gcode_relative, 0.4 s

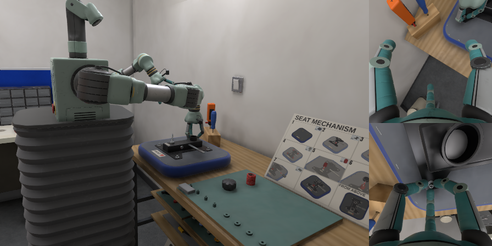R 570 71 73, 0 0 -100, -78 63 0, 14, tips 0 -14 146, 14 8 145, -13 7 146. L 536 306 266, 50 -31 -81, -51 -86 1, 142, tips 0 82 147, 71 -41 147, -71 -41 147. Base. Camera -96 -1061 479, 46 85 -24, 88 -47 3

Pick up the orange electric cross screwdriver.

T1 G91 G1 X0.0 Y0.0 Z0.0 A0.0 B0.0 C0.0 S23.5
T1 M100 (thumb) 0.0 -2.4 1.0
T1 M100 (index) 0.7 0.9 1.0
T1 M100 (middle) -2.9 1.0 1.1
